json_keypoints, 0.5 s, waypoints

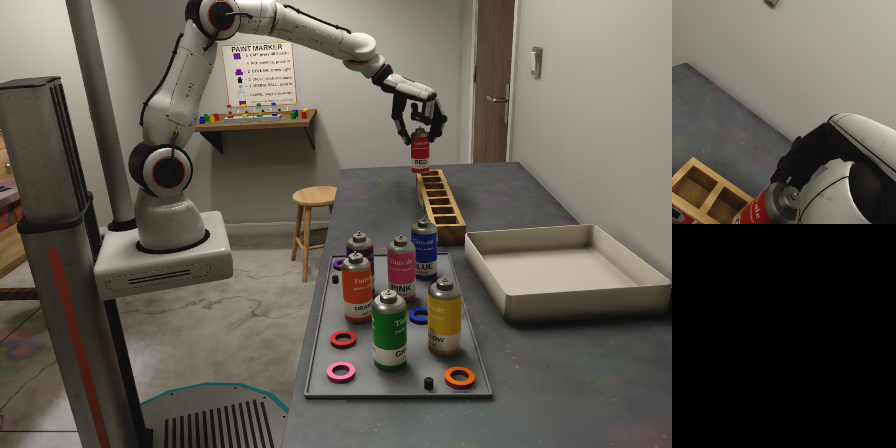R 762 149 190, 11 -4 -99, 94 -32 11, 44, tips 22 32 177, 34 98 177, 9 98 178, -14 61 79, -31 59 72. Base. Camera 142 -1244 517, 23 90 -36, 96 -27 -6
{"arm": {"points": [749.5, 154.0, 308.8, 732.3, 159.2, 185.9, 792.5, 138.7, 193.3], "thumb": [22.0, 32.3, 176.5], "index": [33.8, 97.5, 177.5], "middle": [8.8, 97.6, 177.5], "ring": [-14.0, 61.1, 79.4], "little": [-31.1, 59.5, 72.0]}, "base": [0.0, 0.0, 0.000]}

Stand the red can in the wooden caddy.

{"arm": {"points": [811.2, 240.6, 293.9, 801.9, 244.4, 171.8, 848.1, 228.4, 177.8], "thumb": [22.7, 51.3, 172.5], "index": [32.7, 89.6, 175.6], "middle": [8.6, 89.1, 174.8], "ring": [-14.2, 61.5, 79.1], "little": [-30.6, 59.5, 72.0]}, "base": [0.0, -0.2, 0.000]}
